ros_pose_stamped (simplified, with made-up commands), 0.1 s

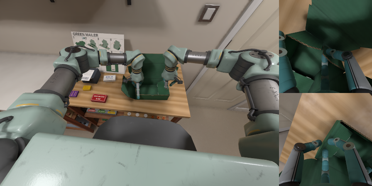R 523 -146 939, 1 -15 -99, -9 98 -15, 23, tips 0 -20 146, 19 5 146, -18 9 147. L 515 72 899, -4 -1 -100, 31 95 -2, 66, tips 0 10 145, 94 -52 132, -3 -4 141. Base. Head 6 56. Camera 93 9 1457, 55 6 -84, 11 -99 0
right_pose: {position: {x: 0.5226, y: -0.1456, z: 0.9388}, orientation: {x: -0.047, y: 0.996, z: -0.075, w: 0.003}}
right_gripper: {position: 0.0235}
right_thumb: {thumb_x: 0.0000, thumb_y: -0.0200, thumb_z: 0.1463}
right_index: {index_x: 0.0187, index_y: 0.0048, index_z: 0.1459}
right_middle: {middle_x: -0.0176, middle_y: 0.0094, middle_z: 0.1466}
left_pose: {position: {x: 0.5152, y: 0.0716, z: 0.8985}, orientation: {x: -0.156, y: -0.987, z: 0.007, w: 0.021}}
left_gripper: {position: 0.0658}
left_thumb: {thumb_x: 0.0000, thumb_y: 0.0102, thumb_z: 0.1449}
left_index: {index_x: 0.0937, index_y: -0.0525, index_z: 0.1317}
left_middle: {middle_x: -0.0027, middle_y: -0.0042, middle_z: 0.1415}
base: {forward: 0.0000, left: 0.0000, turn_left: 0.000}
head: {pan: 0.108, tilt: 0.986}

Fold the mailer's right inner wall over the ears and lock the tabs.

right_pose: {position: {x: 0.5221, y: -0.1480, z: 0.9283}, orientation: {x: -0.047, y: 0.996, z: -0.079, w: 0.002}}
right_gripper: {position: 0.0379}
right_thumb: {thumb_x: 0.0000, thumb_y: -0.0202, thumb_z: 0.1463}
right_index: {index_x: 0.0257, index_y: 0.0144, index_z: 0.1509}
right_middle: {middle_x: -0.0259, middle_y: 0.0168, middle_z: 0.1497}
left_pose: {position: {x: 0.5169, y: 0.0710, z: 0.8961}, orientation: {x: -0.154, y: -0.988, z: 0.004, w: 0.017}}
left_gripper: {position: 0.0508}
left_thumb: {thumb_x: 0.0000, thumb_y: 0.0028, thumb_z: 0.1409}
left_index: {index_x: 0.0863, index_y: -0.0506, index_z: 0.1367}
left_middle: {middle_x: 0.0034, middle_y: 0.0021, middle_z: 0.1366}
base: {forward: 0.0000, left: 0.0002, turn_left: 0.001}
